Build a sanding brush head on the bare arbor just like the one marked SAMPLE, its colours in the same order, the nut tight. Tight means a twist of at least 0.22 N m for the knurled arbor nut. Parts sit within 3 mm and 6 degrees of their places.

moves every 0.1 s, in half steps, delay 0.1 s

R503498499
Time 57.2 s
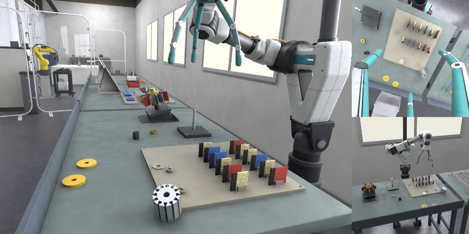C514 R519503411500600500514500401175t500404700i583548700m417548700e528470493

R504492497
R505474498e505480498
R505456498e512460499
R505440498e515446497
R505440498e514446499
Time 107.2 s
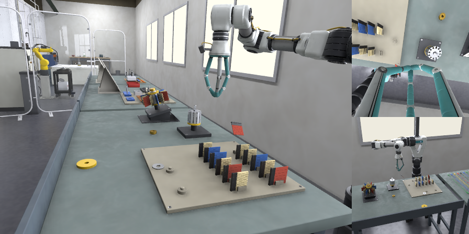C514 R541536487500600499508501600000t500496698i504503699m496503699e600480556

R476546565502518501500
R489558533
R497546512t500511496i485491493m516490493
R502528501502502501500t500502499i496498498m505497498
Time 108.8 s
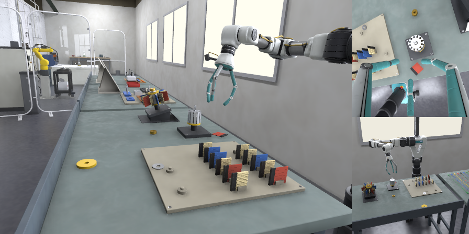C514 R546546503476593472548537580073t500457700i537522700m463522700e636487571

R550600503452534512500
R531626500e578508497
R514626500486510503500
R506606499
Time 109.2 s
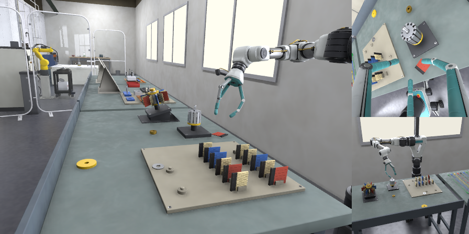C514 R553560502464582456557557559074t500456700i538522700m463522700e661490572

R506568499499502502500
hold
hold
hold
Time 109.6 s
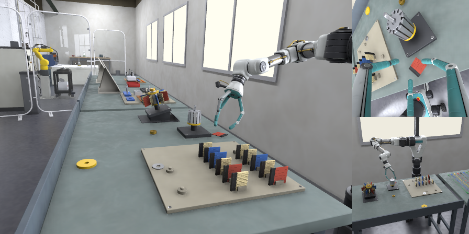C514 R553571503463581455558558557074t500456700i538522700m463522700e661490572

R502500497
hold
R501502498
R501512498
R501524498
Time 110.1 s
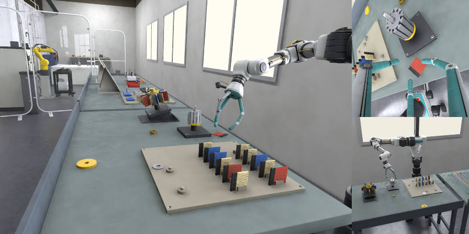C514 R553572502462581455558558557074t500456700i538522700m463522700e661490572

R501532498
R501532498
R503530499
R501524498
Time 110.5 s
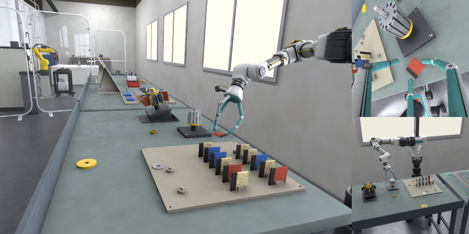C514 R553577503463581455558558557074t500456700i538522700m463522700e659489572

hold
Ri500501500
R502506497i501503500
Ri501505501
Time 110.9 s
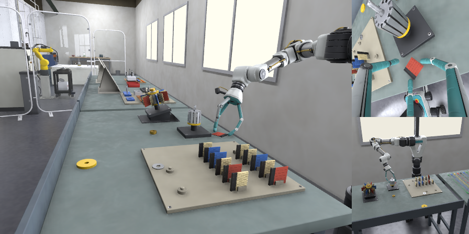C514 R553579503462581456558558557072t500456700i536518699m462521700e659489573

Ri501506501m500501500
Ri502506501
Rt500503500i497503501m503499500
Rt500505500i495500501m505498500
Rt500505500
Rt500505500i495500501m505498500
Rt500505500i495500500m505498500
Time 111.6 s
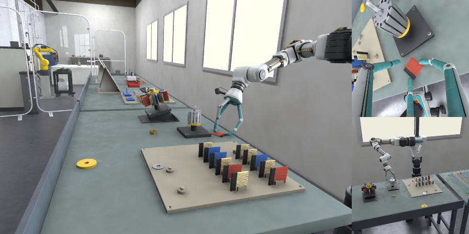C514 R553579503462581456558558557062t500462700i532515699m467519700e659489573

Rt500505500i495500500m505498500
Rt500505500i494500500m505498500
Rt500506500i499502500m501500500
Rt500506499
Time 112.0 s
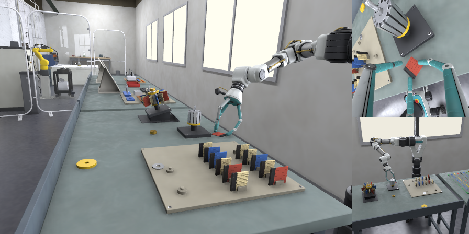C514 R553579503462581456558558557053t500468700i530514699m469517700e658489573

Rt500506500i499503500
Rt500505500
Rt500504500
Rt500505500
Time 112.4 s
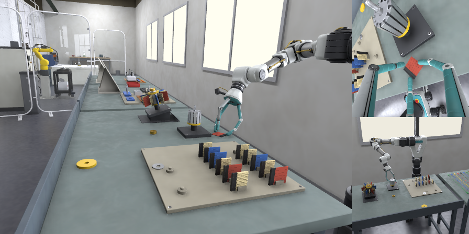C514 R553579503462581456558558557049t500476700i530514699m469517700e658489573

Rt500505500
Rt500505500
Rt500505500
Rt500505500
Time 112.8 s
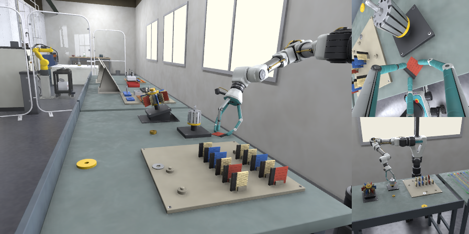C514 R553579503462581456558558557045t500482699i530514699m469517700e658489573

Rt500505500
Rt500505500
Rt500505500
Rt500505500
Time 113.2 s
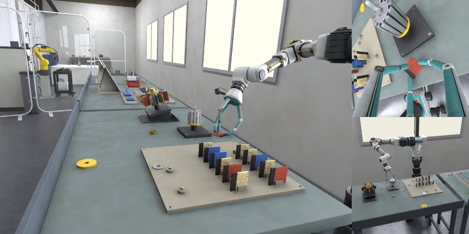C514 R553579503462581456558558557040t500489699i530514699m469517700e658489573

Rt500505500
Rt500505500
Rt500501500
Rt500503498i493499499m507497498
Rt500506497i488496498m513494497
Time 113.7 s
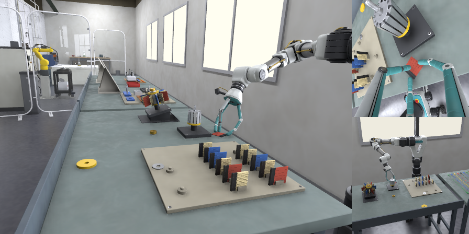C514 R553579503462581456558558557036t500495699i530514699m469517700e658489573

Rt500509496i484494497m516492496
hold
hold
hold
